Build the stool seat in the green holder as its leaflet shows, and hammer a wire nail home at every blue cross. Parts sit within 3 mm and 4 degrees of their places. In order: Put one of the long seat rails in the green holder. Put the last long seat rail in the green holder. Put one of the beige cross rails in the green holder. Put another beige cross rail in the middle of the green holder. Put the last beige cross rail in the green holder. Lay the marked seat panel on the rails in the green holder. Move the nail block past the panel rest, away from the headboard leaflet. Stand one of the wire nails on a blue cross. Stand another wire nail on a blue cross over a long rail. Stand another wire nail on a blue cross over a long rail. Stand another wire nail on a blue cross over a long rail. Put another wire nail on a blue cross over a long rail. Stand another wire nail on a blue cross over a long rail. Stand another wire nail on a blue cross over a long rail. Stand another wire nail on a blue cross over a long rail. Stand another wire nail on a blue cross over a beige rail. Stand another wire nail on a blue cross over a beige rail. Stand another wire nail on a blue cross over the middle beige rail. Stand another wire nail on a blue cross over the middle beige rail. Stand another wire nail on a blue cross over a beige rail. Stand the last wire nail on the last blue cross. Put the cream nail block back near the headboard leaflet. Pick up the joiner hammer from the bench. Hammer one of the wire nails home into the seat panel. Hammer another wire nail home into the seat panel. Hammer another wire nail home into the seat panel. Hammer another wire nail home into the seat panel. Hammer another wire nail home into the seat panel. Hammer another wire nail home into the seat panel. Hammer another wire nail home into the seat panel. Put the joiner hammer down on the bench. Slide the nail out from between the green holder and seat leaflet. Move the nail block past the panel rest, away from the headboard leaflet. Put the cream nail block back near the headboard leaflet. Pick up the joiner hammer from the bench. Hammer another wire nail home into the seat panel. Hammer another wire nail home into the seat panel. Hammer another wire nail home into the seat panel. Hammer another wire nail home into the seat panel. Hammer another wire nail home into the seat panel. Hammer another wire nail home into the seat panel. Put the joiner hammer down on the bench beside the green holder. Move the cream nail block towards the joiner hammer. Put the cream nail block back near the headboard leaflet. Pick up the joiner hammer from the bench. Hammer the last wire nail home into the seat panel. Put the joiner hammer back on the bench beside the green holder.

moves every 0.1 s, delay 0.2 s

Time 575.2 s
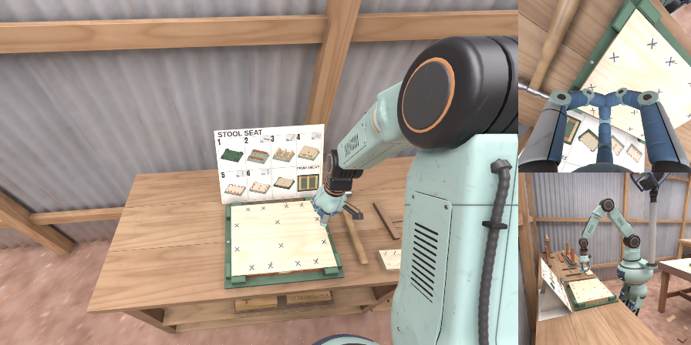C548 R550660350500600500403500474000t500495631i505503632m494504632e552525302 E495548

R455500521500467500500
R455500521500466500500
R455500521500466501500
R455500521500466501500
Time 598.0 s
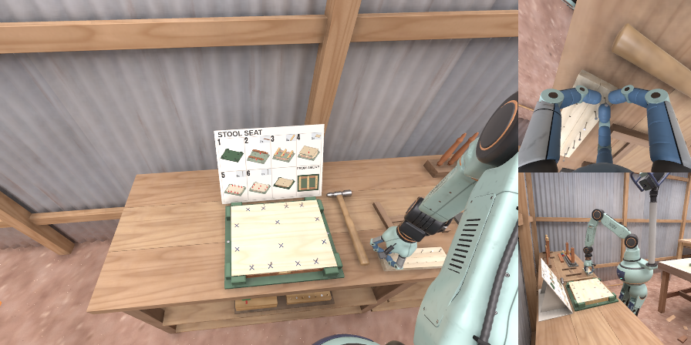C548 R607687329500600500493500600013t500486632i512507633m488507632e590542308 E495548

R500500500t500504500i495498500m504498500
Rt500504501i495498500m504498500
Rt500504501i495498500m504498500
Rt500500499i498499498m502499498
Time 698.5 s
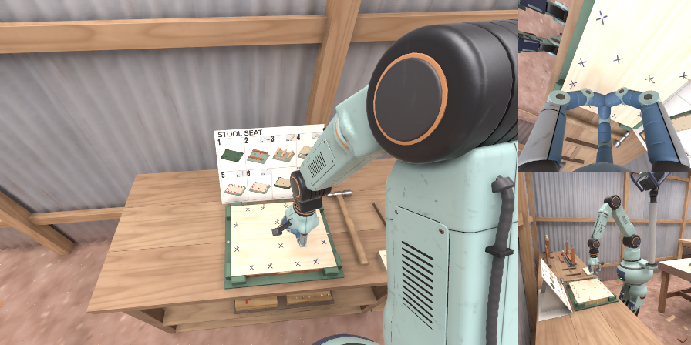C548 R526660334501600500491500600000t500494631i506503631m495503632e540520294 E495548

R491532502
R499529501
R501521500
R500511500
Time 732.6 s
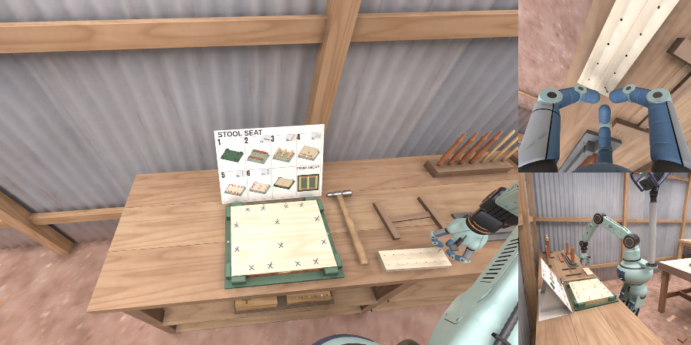C548 R655679332500600500493500600017t500484632i514508633m486508633e610549298 E495548

R499514501
R500512500
R500511500
R499510500
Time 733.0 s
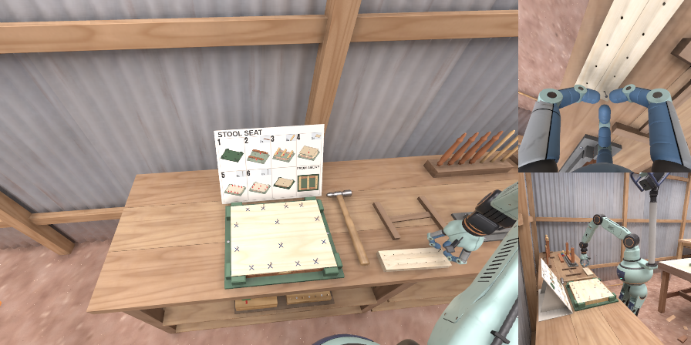C548 R654683332500600500493500600017t500484632i514508633m486508633e611552299 E495548

R500506500
R500502500
hold
Rt500505500i495497500m504497500
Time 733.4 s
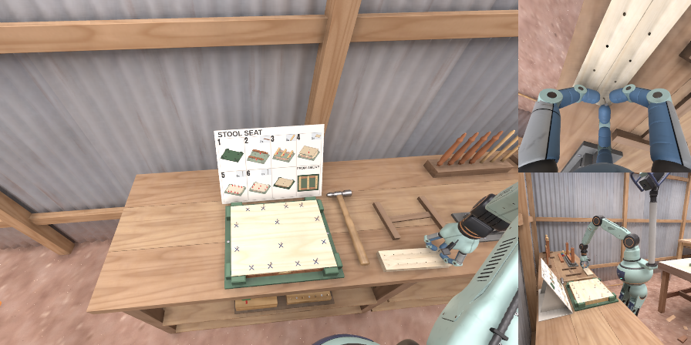C548 R654687333500600500493500600017t500484632i514508633m486508633e613555300 E495548

hold
Rt500505500m505497500
Rt500504500i495497499m505498499
Rt500504500i495497500m505498500
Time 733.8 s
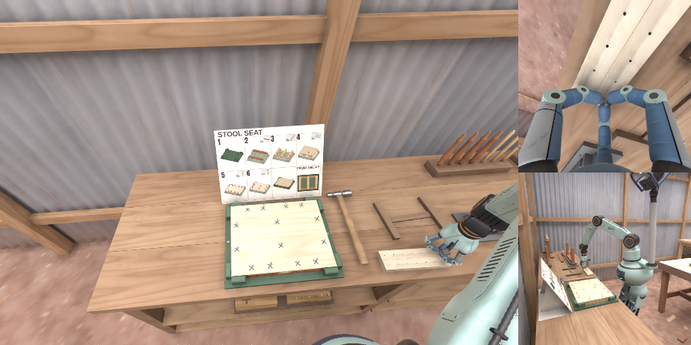C548 R654687333500600500493500600008t500488632i511506633m489506633e612555300 E495548

Rt500504500i495497500m505498500
Rt500505500i496498500m504497500
Rt500501499i498499498m502499498
Rt500501498i496498496m503498496
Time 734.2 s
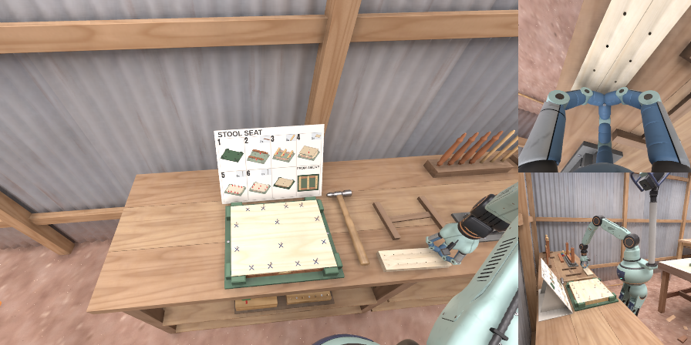C548 R654687333500600500493500600000t500492633i507503634m493504634e613555300 E495548

Ri496498495
hold
Ri497499497
hold
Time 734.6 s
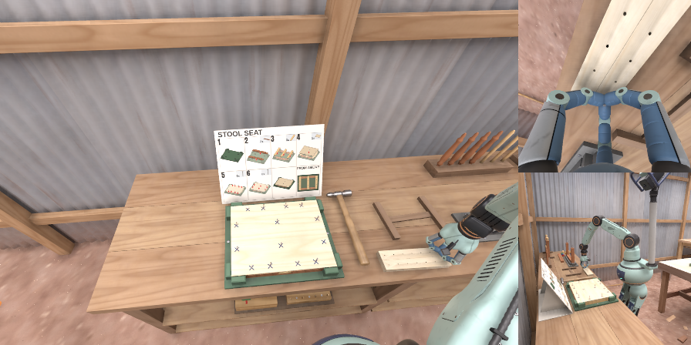C548 R654687333500600500493500600000t500492632i506503633m493504633e612555300 E495548

Rt500503498i494498496m506497496
Rt500509494i487493489m513492489
Rt500515488i479489479m521488479
Rt500517485i477488475m523487475
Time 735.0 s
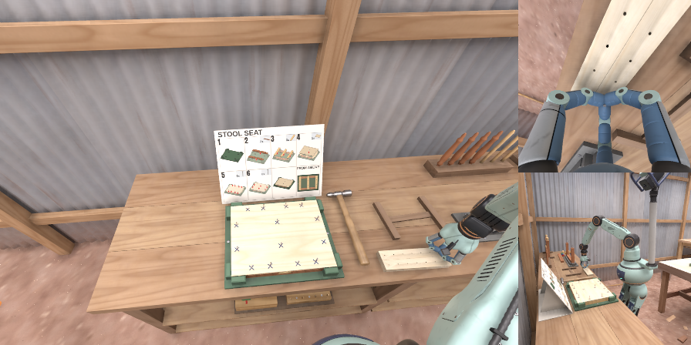C548 R654687333500600500493500600000t500493632i506503632m493504632e612555300 E495548

Rt500517485i476488475m524487475
R500498500t500517485
R500496500
R500495500
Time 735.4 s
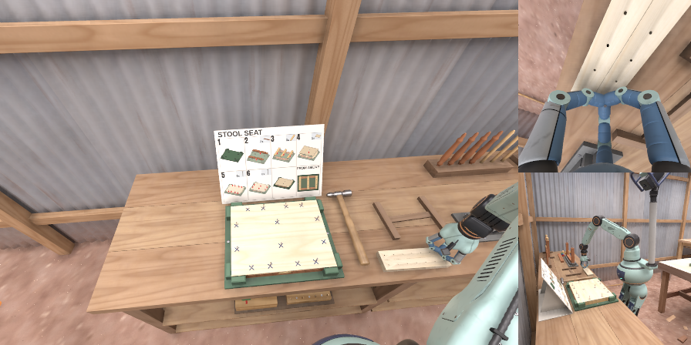C548 R654687333500600500493500600000t500494631i506502632m494503632e612555300 E495548

R500496500
hold
R500499500
hold
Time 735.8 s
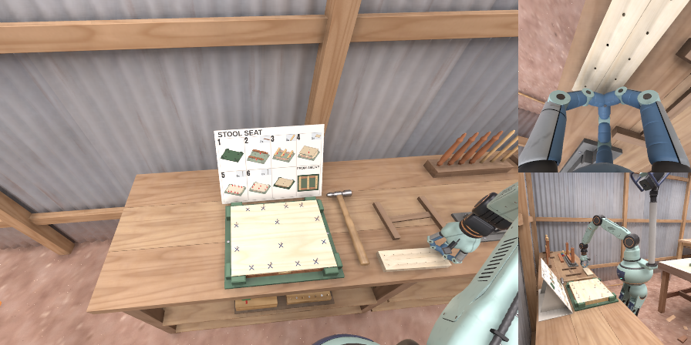C548 R654685333500600500493500600000t500494631i506502632m494503632e612554300 E495548

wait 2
R500502500
R500503500
R500504500
R500503500
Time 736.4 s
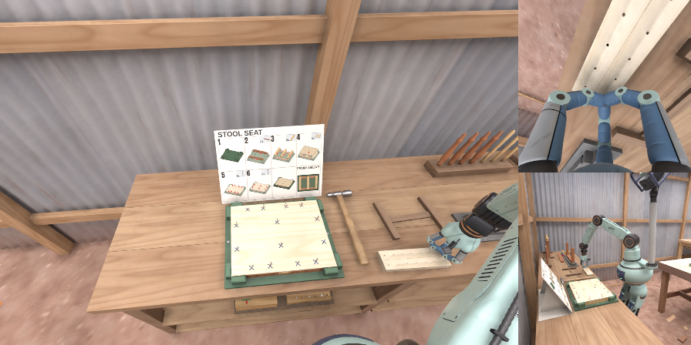C548 R654685333500600500493500600000t500494631i506502632m494503632e612554300 E495548

R500503500i476488474
hold
R500501500
hold
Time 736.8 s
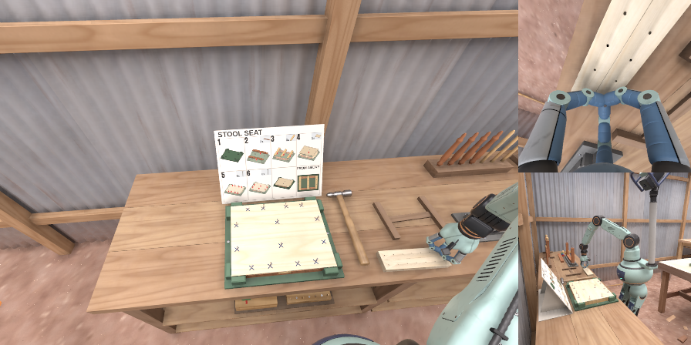C548 R654687333500600500493500600000t500494631i506502632m494503632e612555300 E495548

hold
Rt500513489i481490482m519490482
Rt500505497i492496495m507496495
Rt500499500i501500500m499500500
Rt500497500i503502500m497502500
Rt500494500i505503500m496503500
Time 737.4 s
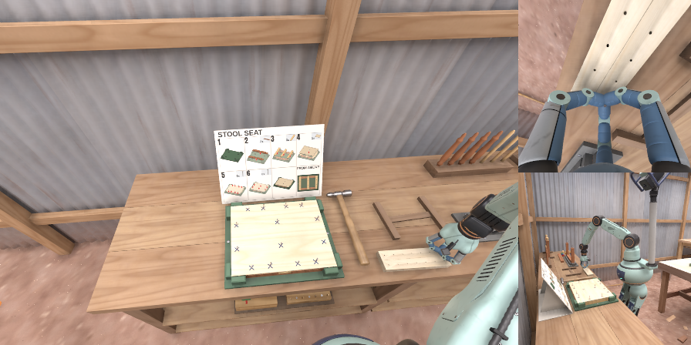C548 R654687333500600500493500600000t500494632i506502632m494503632e612555300 E495548

Rt500494501i505504500m495503500
hold
hold
Rt500499500m499501500
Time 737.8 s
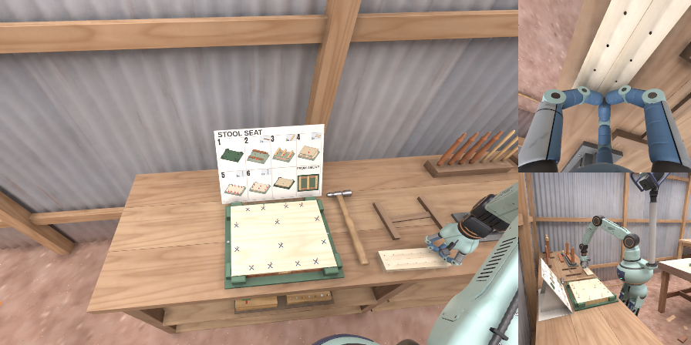C548 R654687333500600500493500600008t500488632i511505632m489506632e612555300 E495548

R501500500i500501500
R501500499t500505500i495498500m504498500
hold
Rt500505500m504498500
Rt500505500i496498500m505497500
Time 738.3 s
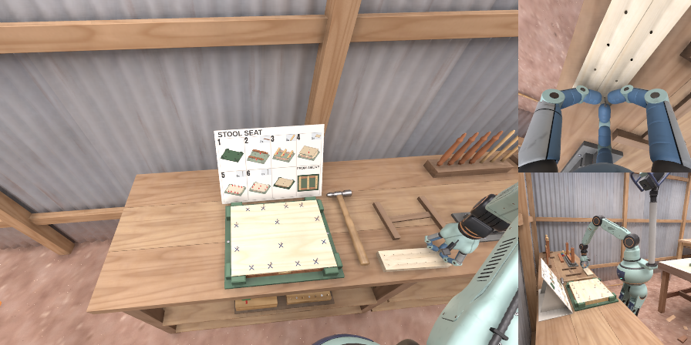C548 R654687332500600500493500600010t500487633i512506632m488507633e613555300 E495548

Rt500505500i496498500
Ri496498500m502499500
Rt500501498i497498497m503499497
Rt500501497i496498496m504498496
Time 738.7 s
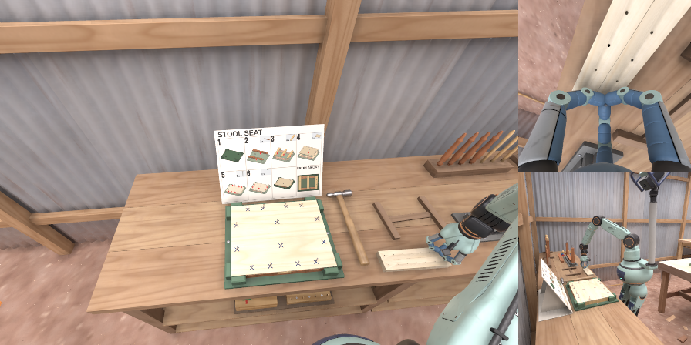C548 R654687332500600500493500600000t500493633i507504633m493504634e613555300 E495548

hold
Rt500501499i497499498
hold
Rt500503498i495498496m505497495
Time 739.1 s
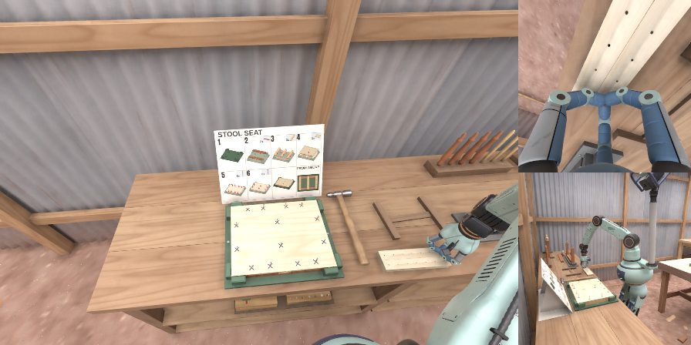C548 R654687332500600500493500600000t500494632i507503632m493504632e613555300 E495548

Rt500509494i487494490m513493489
Rt500515488i480489480m520488479
Rt500517485i477487475m523487475
Rt500517485i476487475m524487475
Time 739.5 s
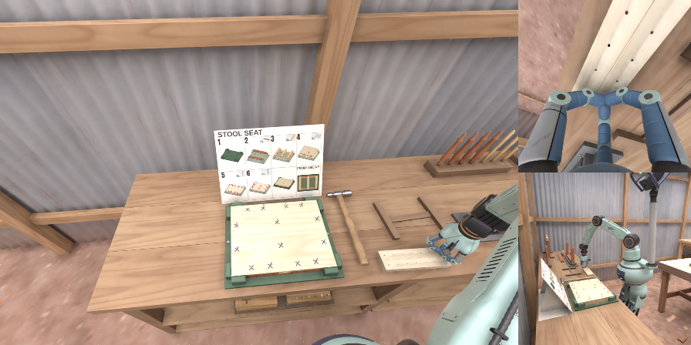C548 R654687332500600500493500600000t500495632i507503632m493503632e613555300 E495548

R500498500
R500496500
R500496500t500517484i476487474
R500496500
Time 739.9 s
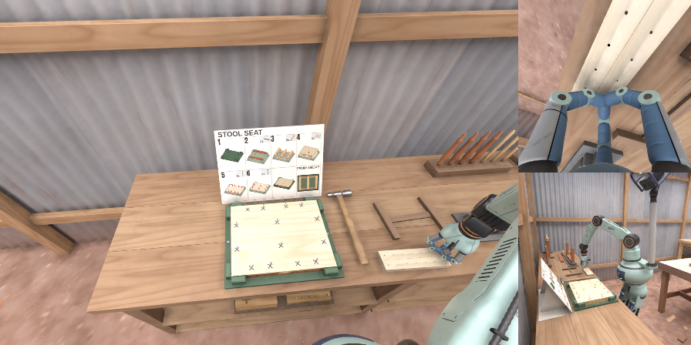C548 R654686332500600500493500600000t500495632i506503632m493503632e613555300 E495548

R500497500
hold
hold
hold
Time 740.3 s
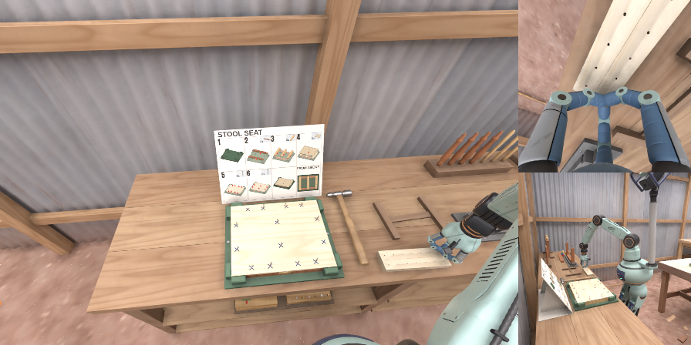C548 R654685332500600500493500600000t500495632i506503632m493503632e612553299 E495548

hold
R500502500
R500503500
R500503500i476487473
R500503500
R500503500
R500502500m524488475
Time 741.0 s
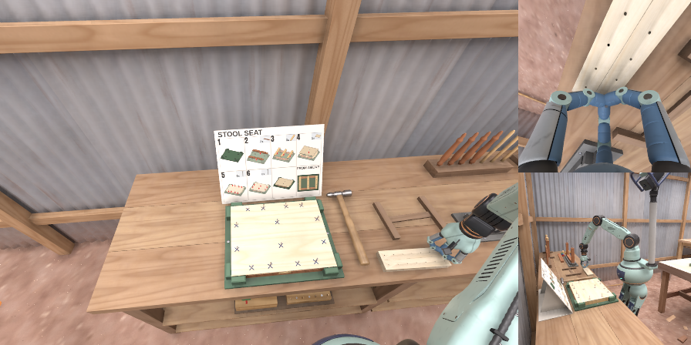C548 R654686332500600500493500600000t500495632i506503632m493503632e612554300 E495548

R500501500
hold
Rm524488476
hold
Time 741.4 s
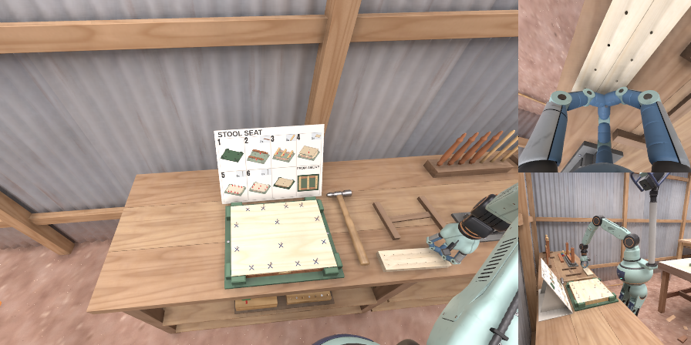C548 R654687332500600500493500600000t500495632i506503632m493503632e613555300 E495548

hold
Rt500509493i486492488m514493490
Rt500500499i499500500m501500500
Rt500496500i502502500m498502500
Rt500492500i506504500m494504500
Rt500492501i505504500m494504500
Ri504503500
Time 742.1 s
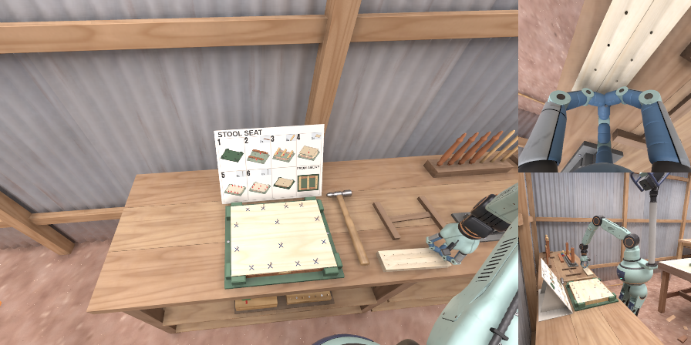C548 R654687332500600500493500600000t500493632i508503633m492504633e613555300 E495548

Rm499501500
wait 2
R499500501
R499500502t500506500i496498500m504498500
hold
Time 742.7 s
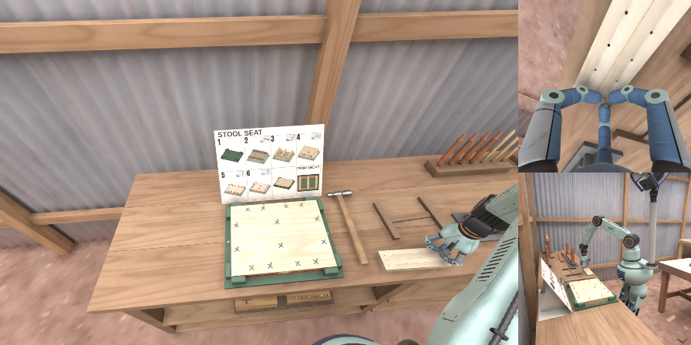C548 R654687332500600500493500600012t500486633i512507632m488507633e613555300 E495548

Ri496498500m504498500
Rt500505500i496498500m505498500
Rt500505500i496498500m504497500
Rt500501500i496497500m505497500
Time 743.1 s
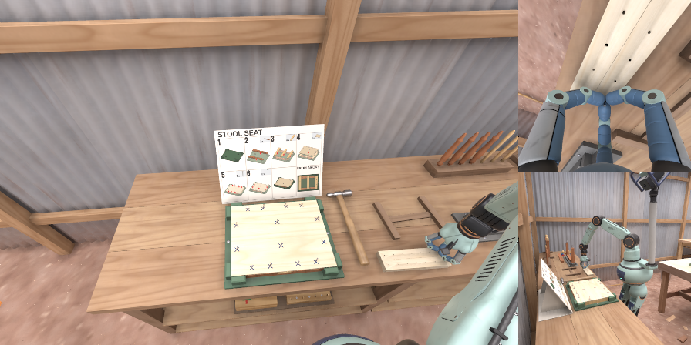C548 R654687333500600500493500600004t500491633i509505632m491505633e612555300 E495548

Rt500501498i499499498m502498498
Rt500503496i497498496m504497495
R500501500t500504497i497499497
Rm504498497
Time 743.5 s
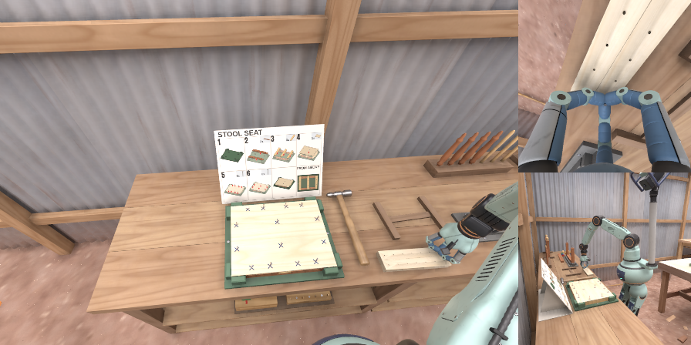C548 R654687333500600500493500600000t500493634i507504633m493504634e612555300 E495548

hold
hold
Rt500507496i492495494m510494492
Rt500513490i484491485m517490483
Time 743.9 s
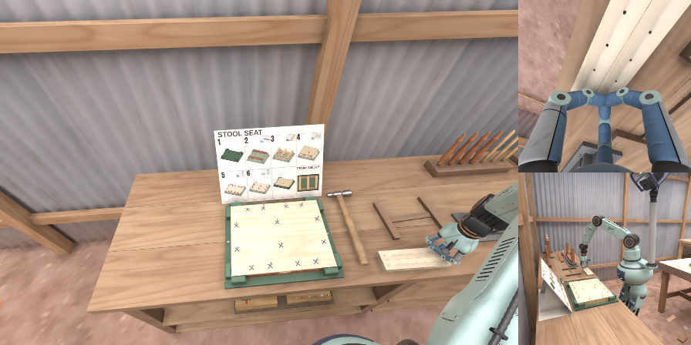C548 R654687333500600500493500600000t500494632i507504632m493504633e612555300 E495548

Rt500518484i478487476m523486473
Rt500514488i481489482m520488479
R500498500t500512490i483491485m518490483
R500496500
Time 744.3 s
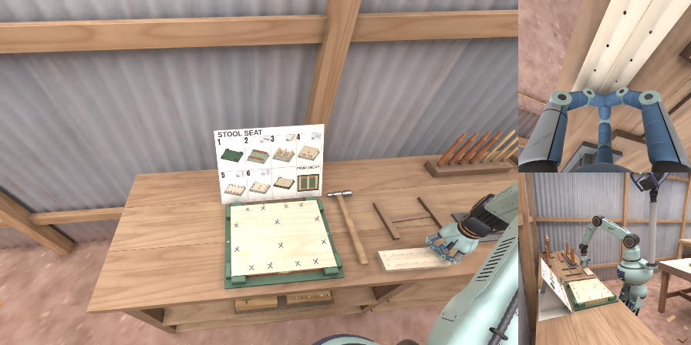C548 R654687333500600500493500600000t500495632i506504631m494504632e612555300 E495548

R500495500
R500496500
R500497500
hold
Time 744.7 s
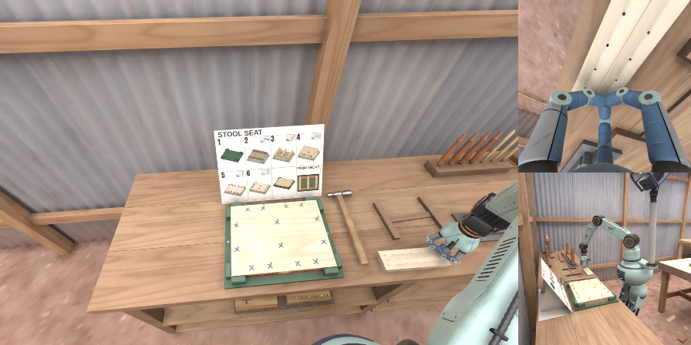C548 R654686333500600500493500600000t500495632i506504632m494504632e612554300 E495548

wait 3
Rt500510493i486493488m515491486
Rt500508494i488494490m513492488
Rt500507495i489495492m512493490
Rt500506496i491496493m511494491
Rt500505497i491496494m510494492
Ri492497494m509495492
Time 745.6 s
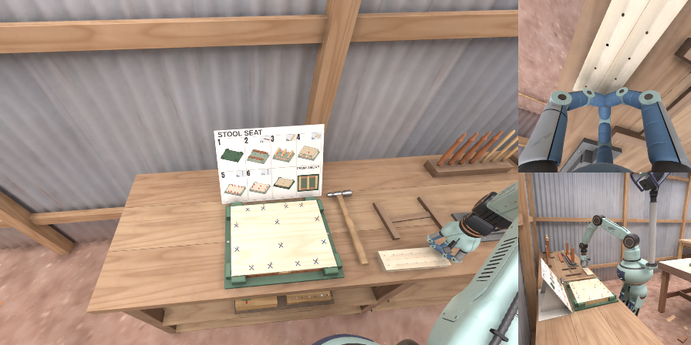C548 R654685333500600500493500600000t500495632i506504632m494504632e612553300 E495548

Rt500506496i490496493m511494490
Rt500510492i485493487m516491484
Rt500512491i483492485m518490482
hold
hold
Ri483491485
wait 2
R500502500
R500503500
R500503500
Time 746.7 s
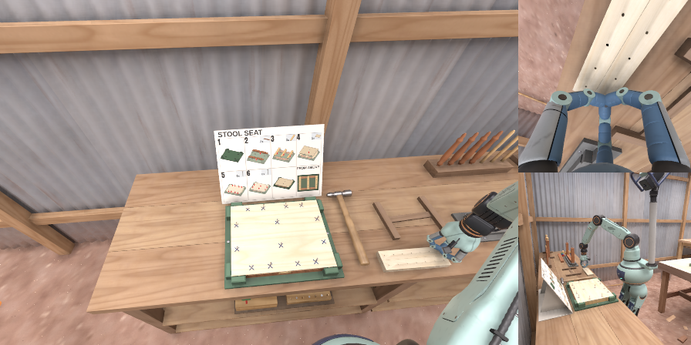C548 R654685333500600500493500600000t500496632i506504632m494504632e612553300 E495548

R500503500
R500503500
R500503500
hold
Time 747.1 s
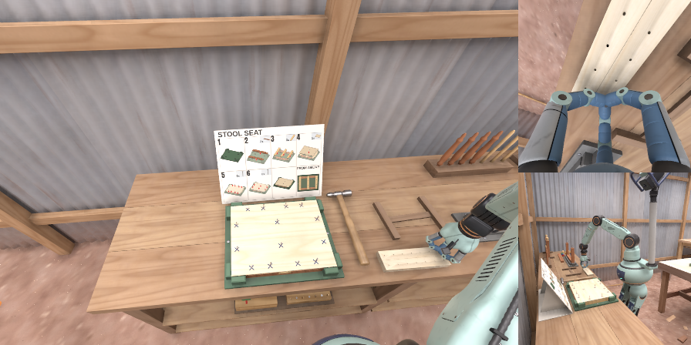C548 R654686333500600500493500600000t500496632i506504632m494504632e612554300 E495548

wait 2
Rt500506496i491496493m510494491
Rt500499500i499500500m501500500
Rt500498500i502501500m498501500
Rt500496500i504502500m496502500
Rt500492500i506504500m494503500
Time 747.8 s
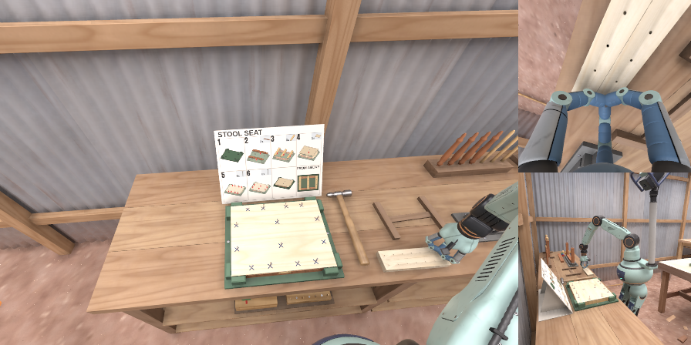C548 R654687333500600500493500600000t500495632i506504632m494504632e612555300 E495548

Rt500492500i506504501m495503500
Rt500495500i503502501m497501500
hold
Ri499499500
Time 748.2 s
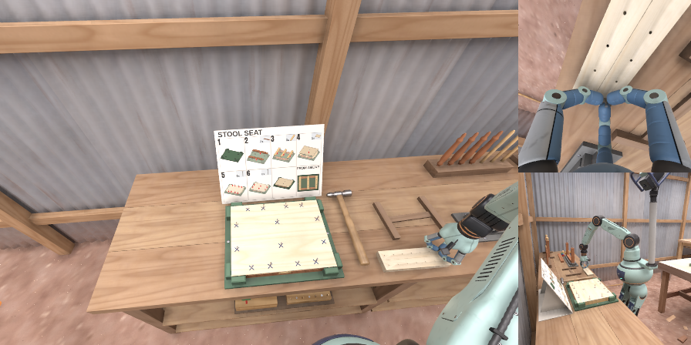C548 R654687333500600500493500600008t500489632i511506632m489506633e612555300 E495548

hold
Rt500505500i496497500m505498500
hold
Ri496497500m505498500
Rt500504501i495498500m505497500
Rt500504501i495498500m504497500
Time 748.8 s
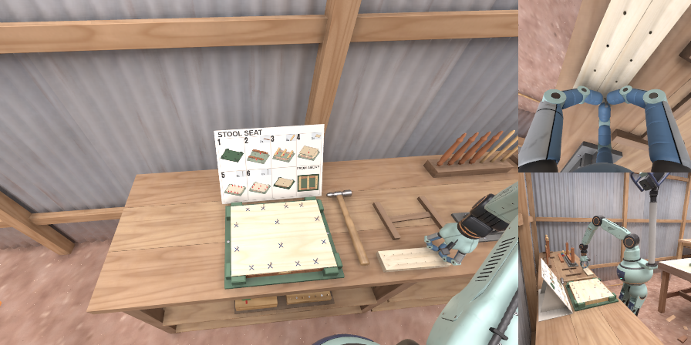C548 R654687333500600500493500600008t500488632i511506633m489506633e612555300 E495548

Rt500505500i498499500m502499500
Rt500501498i498499497m502499497
Rt500502497i496497496m504497496
Rt500501497
